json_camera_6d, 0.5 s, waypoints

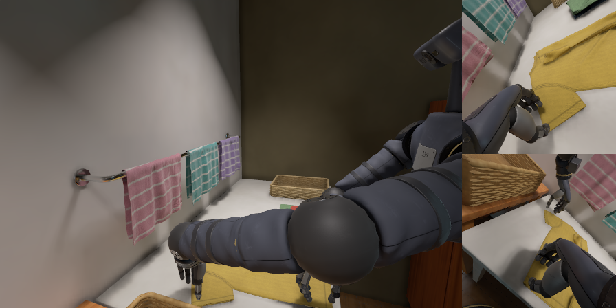R 221 352 579, 3 98 18, -98 -1 22, 37, tips 15 21 124, 21 73 125, 4 73 125, -12 73 122, -28 75 109. L -87 352 621, 2 98 17, 14 17 -98, 37, tips 16 -21 124, 21 -73 125, 4 -73 125, -12 -74 121, -28 -76 109. Base. Camera 492, -3 -98 -18
{"right": {"position": [0.221, 0.352, 0.579], "rotation": [-0.215, 0.179, -0.960, -0.976, -0.012, 0.216], "gripper": 0.037, "thumb": [0.015, 0.021, 0.124], "index": [0.021, 0.073, 0.125], "middle": [0.004, 0.073, 0.125], "ring": [-0.012, 0.073, 0.122], "little": [-0.028, 0.075, 0.109]}, "left": {"position": [-0.087, 0.352, 0.621], "rotation": [0.991, -0.047, 0.129, 0.135, 0.170, -0.976], "gripper": 0.037, "thumb": [0.016, -0.021, 0.124], "index": [0.021, -0.073, 0.125], "middle": [0.004, -0.073, 0.125], "ring": [-0.012, -0.074, 0.121], "little": [-0.028, -0.076, 0.109]}, "base": [0.000, 0.000, 0.000]}

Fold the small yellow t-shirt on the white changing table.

{"right": {"position": [0.222, 0.373, 0.587], "rotation": [-0.212, 0.177, -0.961, -0.977, -0.012, 0.214], "gripper": 0.037, "thumb": [0.015, 0.021, 0.124], "index": [0.021, 0.073, 0.125], "middle": [0.004, 0.073, 0.125], "ring": [-0.012, 0.073, 0.122], "little": [-0.027, 0.075, 0.109]}, "left": {"position": [-0.086, 0.372, 0.627], "rotation": [0.991, -0.047, 0.129, 0.135, 0.170, -0.976], "gripper": 0.037, "thumb": [0.015, -0.021, 0.124], "index": [0.021, -0.074, 0.125], "middle": [0.004, -0.073, 0.125], "ring": [-0.012, -0.074, 0.121], "little": [-0.028, -0.077, 0.109]}, "base": [0.000, 0.000, 0.000]}
